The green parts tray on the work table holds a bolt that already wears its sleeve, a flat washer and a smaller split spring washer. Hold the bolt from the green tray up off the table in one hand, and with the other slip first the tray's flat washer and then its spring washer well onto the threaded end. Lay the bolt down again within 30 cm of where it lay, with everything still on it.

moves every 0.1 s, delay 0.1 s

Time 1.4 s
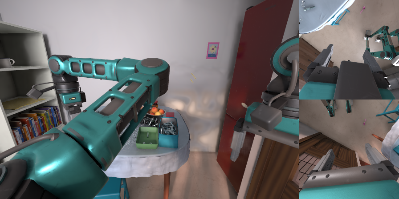C517 R559554299500600500435500576094e591511234 L433559353500600500565500424094e503511332

hold
R500502500 L500503500
R500509500e500509500 L500509500e500509500
R500517500e500518500 L500516500e500517500
R500523500e500522500 L500522500e500522500
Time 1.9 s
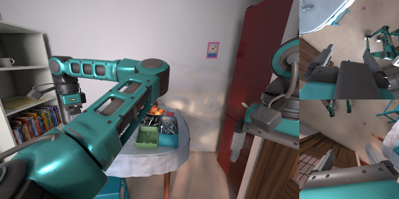C517 R559555299500600500435500576094e591510234 L433559353500600500565500424094e503510332

R500526500e501523500 L500526500e500523501
R500523500e501522500 L500524500e500522500
R500521500e500521500 L500521500e500521500
R500521500e500521500 L500520500e500521500
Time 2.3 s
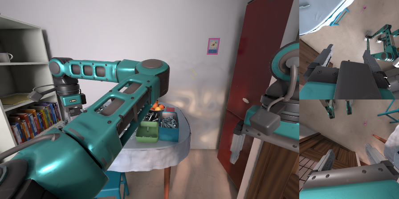C517 R559556299500600500435500576094e591511234 L433561353500600500565500424094e503511332

R500520500e500520500 L500520500e500520500
R500515500e499517500 L500515500e500518499
R500507500e498511500 L500507500e499511499
hold
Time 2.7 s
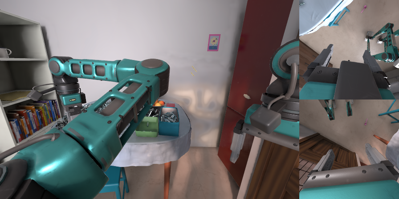C517 R559555299500600500435500576094e591511234 L433559353500600500565500424094e503511332

L500500500
hold
hold
R500501500500514500460 L512505513501496499460
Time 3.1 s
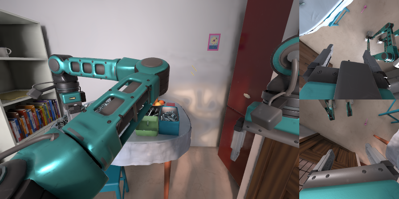C517 R559554299500600500435500576094e591511234 L433559353500600500565500424094e503511332

R500501500500529500460 L525509527502492499460
R500500500500541500460 L532511534503490499460
R500500500500549500460 L534512536504488499460
R500500500500553500460 L534512537504488499460
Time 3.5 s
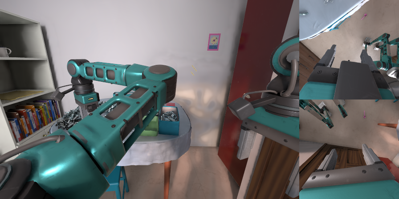C517 R559554299500600500478500598072e591510234 L443563365501600503574501433073e507515331

R500500500500554500460e496488497 L534511537504488498468
R500500500500553500460 L534511537504488498500
R500500500500553500460 L534512537504488498500
R500501500500554500466 L534512537504488498500
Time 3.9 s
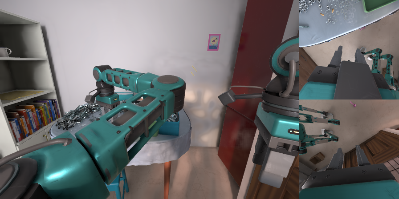C517 R559555299500600500555500583036e589505233 L459568381502600509585503447037e513521329

R500500500500554500500 L534511537504488498500
R500500500500554500500e493487496 L533511537504488499500
R500500500500554500500 L534512537504488499500
R500499500500552500500 L533512537504488498500
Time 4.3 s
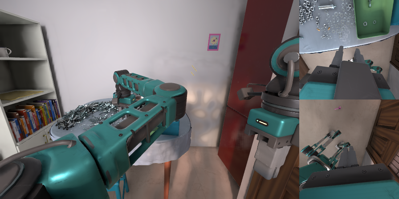C517 R559555299500600500599500516002e587500231 L474573398502599515593504464036e514526329

R500500500500546500500 L533511537504488498500
R500500500500528500500 L533511537504488498500
R500500500500510500500 L533511537504489498500
L529509534504490499500
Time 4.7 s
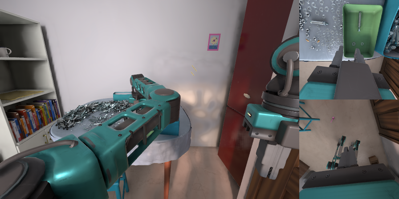C517 R559554299500600500592500462002e584497230 L489578414501598520598503481036e511531332

L524508529504491499500
L513504517503494499500
L503501506
hold
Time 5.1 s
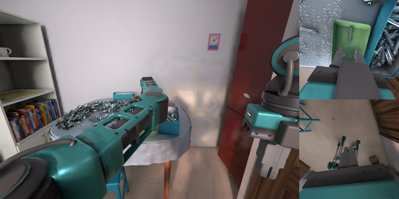C517 R559554299500600500592500462002e584497230 L498581423500597523600502492036e504534337

hold
hold
hold
L500503509505500500488
L500508518511499500500
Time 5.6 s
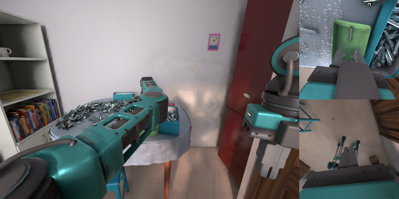C517 R559554299500600500592500462002e584497230 L498581424500597524600502492036e504534337

L501512524514499500500
L501512527516499500500
L500514527517498500500
L501517525516498500500
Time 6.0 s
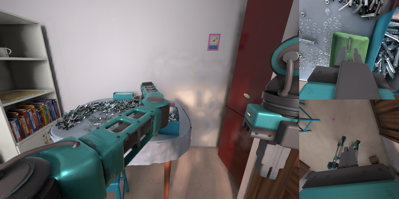C517 R559554299500600500592500462002e584497230 L498585432500592539600503494024e505538337

L501521516510499500500
L500524506504500500500
L500518501
L500511500
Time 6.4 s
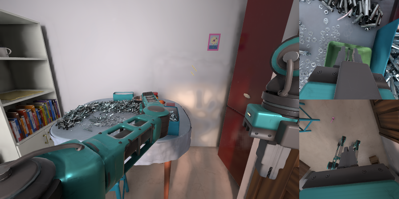C517 R559554299500600500592500462002e584497230 L498595440499583556600504496024e505546336

L500505500
hold
hold
hold
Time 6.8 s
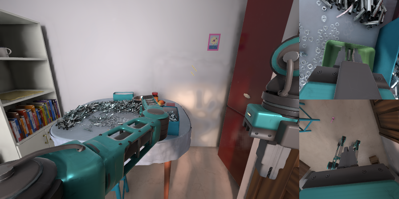C517 R559554299500600500592500462002e584497230 L498598441499583556600504496024e504547336

hold
hold
L500501500
L500502500
hold
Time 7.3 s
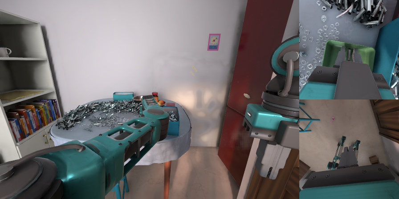C517 R559554299500600500592500462002e584497230 L498598441499583556600504496024e504547336

hold
hold
hold
L500501500500500500500
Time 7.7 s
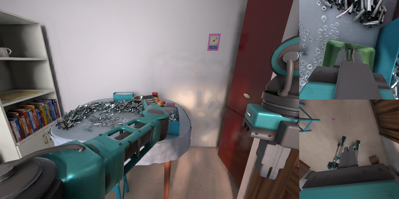C517 R559554299500600500592500462002e584497230 L498598441499583556600504496024e504547336

L500500500500500500495
hold
hold
L500500500
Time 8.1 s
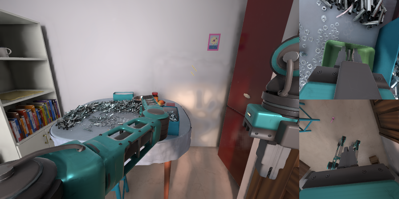C517 R559554299500600500592500462002e584497230 L498598441499583556600504496019e505547336

L500500500500500500495
hold
L500500500500500500495
hold
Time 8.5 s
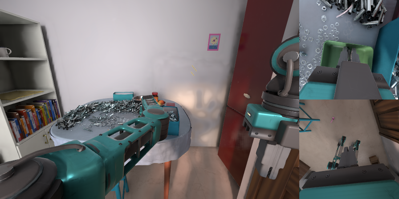C517 R559554299500600500592500462002e584497230 L498598440499583556600504496011e505547336

L500500500500500500497
hold
hold
L500500500500500500497e500493502
Le500488502
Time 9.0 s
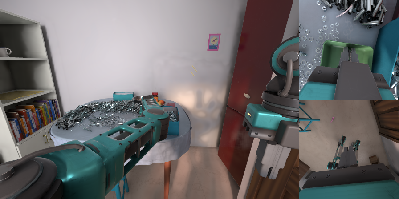C517 R559554299500600500592500462002e584497230 L498598440499583556600504496011e505547336

Le500485500
Le499485501
Le498488502
R498501502501501501500e500501500 L499496500e498487502
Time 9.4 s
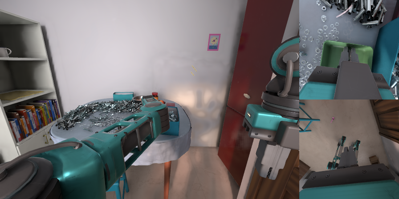C517 R559555299500600500592500462002e584497230 L498598440499583556600504496011e505541337

R493504512504502505500e501505504 L500483500e500483500
R487508522507504510500e503512507 L500468500
R483511528509505514500e505516509 L501457500
R482511530510506515500 L502452497500500499500
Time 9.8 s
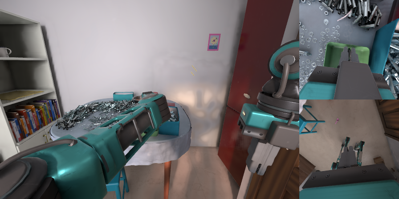C517 R556556304492600506591510459002e585499232 L498590441499583556600504496011e504534337

R483510530510506515500 L507453489499503498500
R483510529510506515500 L515460479498506496500
R483510529510506515500 L523475468497509493500
R483510529510506515500 L528489460496512491500
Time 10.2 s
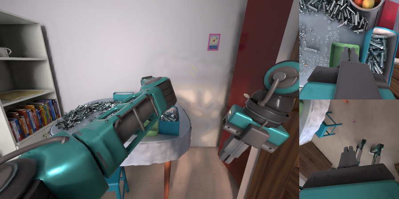C517 R548561318471593522582536455002e587508236 L502571436505583555600500492011e508521332

R483509530511506516500 L531499456495514491500
R483508530511506515500 L531503455495514491500
R484509530510506515500 L531504454495514490500e508475476
R483509529510506515500 L531504454495514490500e504476478
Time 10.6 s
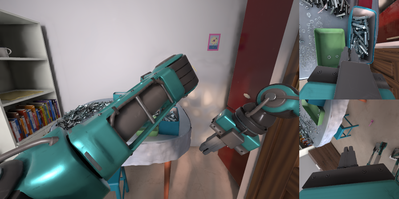C517 R540565331453580539566560455002e589519240 L514568417526584547595485473011e515508320

R484508529511506515500 L532504454495514490500
R484508529510506515500 L532503454495514490500
R486507527509506514500 L531503454495514490500
R488506523508505511500 L530503453495514490500
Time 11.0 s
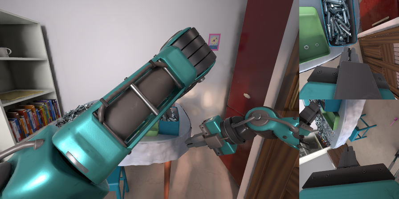C517 R533569344441560554546580461002e588532244 L528569397548581534584469455011e518499311

R494503513505503506500 L530503454495513490500
L528502456495512491500
L522500462496510493500
L515499469498507495500
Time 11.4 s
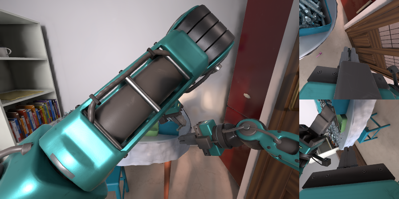C517 R530571350438550561535587465002e585539246 L541570376564575517568454443011e519495303

L508497474499504498500e500491485
L504496480
L501497489
hold
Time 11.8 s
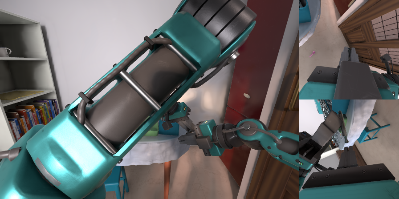C517 R530571350438550561536587465002e586539246 L546569364568572511562451439011e520491296

hold
L500500500499500500496
L498500498499500500504
L496500496
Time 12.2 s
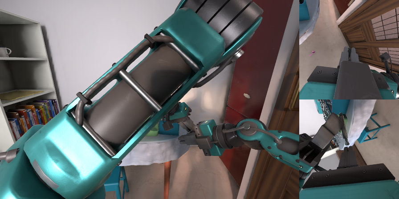C517 R530571350438550561536587465002e586539246 L546569364568572511562450440011e520491296

L494500495
L494500495
L495500495
L495500495
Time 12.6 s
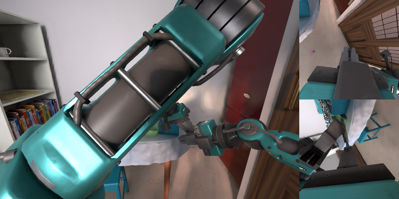C517 R530571350438550561536587465002e586539246 L544569362568572511562450440011e519490295

L497500496
R500500500500500500517
hold
hold
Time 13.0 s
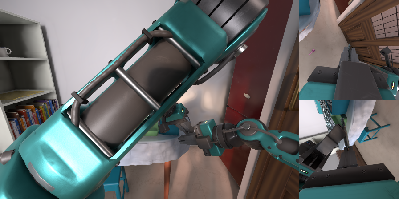C517 R530571350438550561536587465003e586539246 L542569360568572511562450440011e519489294

hold
L499500500
L496500497
L493499494
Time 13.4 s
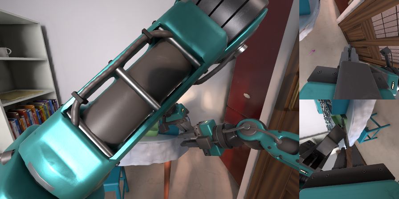C517 R530571350438550561536587465019e586539246 L542569360568572511562450440011e519489294

L493499492
L494500493
L496501496
hold
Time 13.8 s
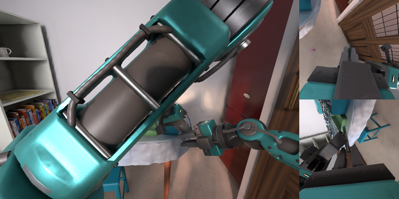C517 R530571350438550561536587465019e586539246 L539569357568572511562450440011e519488292

hold
R500500500500500500493
hold
R500500500500500500493
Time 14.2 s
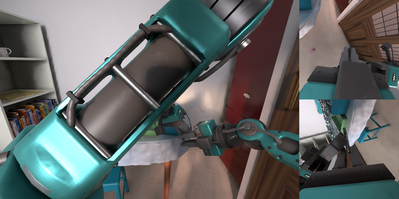C517 R530571350438550561536587465014e586539246 L539569357568572511562450440011e519488292

R500500500500500500495
L500499500
hold
hold
R500501500499500500496
R500501500499500500504
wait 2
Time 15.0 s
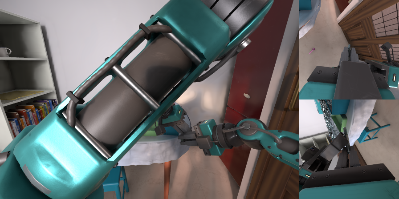C517 R530570350438550561535587465010e586539246 L539569357568572510562450440011e519488292

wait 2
L500499500501500499514
hold
L499500500500500500500
hold
L500500500
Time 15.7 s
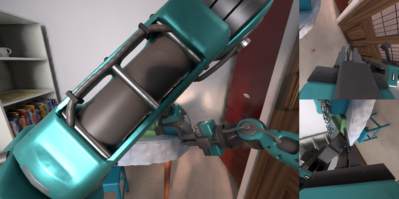C517 R530571350438550560536586464010e585539246 L539569357569572511562450439025e519488292

hold
L497494504500500501500
L491484512500500502500
L482484522498501506500
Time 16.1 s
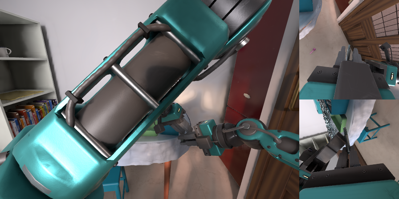C517 R530571350438550560535586464010e585539246 L538567358568573511562451440025e518488292

L474495531496501512500
L468505537495501516500
L466507538496501517500
R500500500504497497500 L466507537496501518500
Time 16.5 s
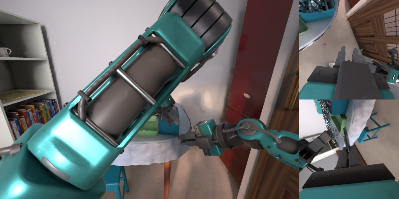C517 R530571350438550561535586464010e585539246 L526565372553585505570460441025e516490302

R500500500509492491500 L467507537495501518500
R500500500516487484500 L467507538495501518500
R499499500523482478500 L467506538496501517500
R500500500528477473500 L468509538497500517500e481527536
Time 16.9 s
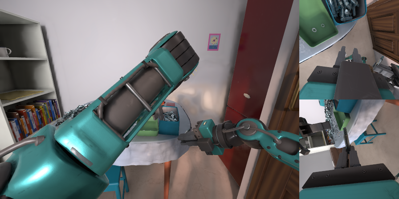C517 R530571350438550561555583487010e585541246 L511568389528596497578476442025e512500318

R500500500531475470500 L468516539498500517500
R500500500532474469500 L472524538500499514500
R500500500532474469500 L479533534503498511500
R500500500529477472500 L486535529505498509500
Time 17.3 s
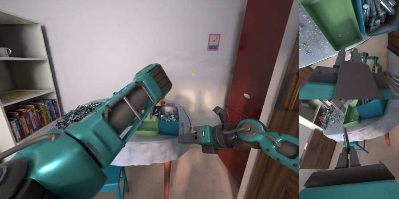C517 R530571350438550560578543545010e585545246 L497577405505600495582493444025e503515333

R500500500525480476500 L491531522505498506500
R500500500517486483500 L495520514503499503500
R500500500508494492500 L499508506
hold
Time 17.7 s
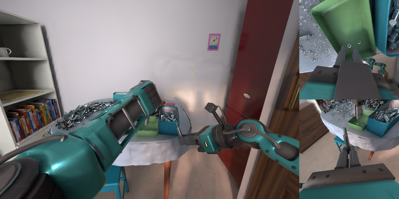C517 R530571350438550561570501571010e585548246 L493588413496600500584503446025e497527340

hold
hold
hold
L499512499
L499524497501500499500
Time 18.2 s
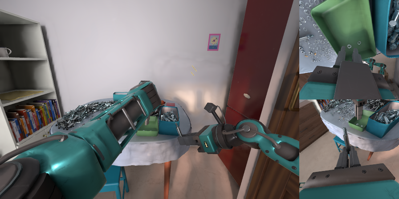C517 R530571350439550561570500571010e585548246 L493588413497600500584503445025e497528340

L499525498
L500519499500500500500
L500514500
L500509500
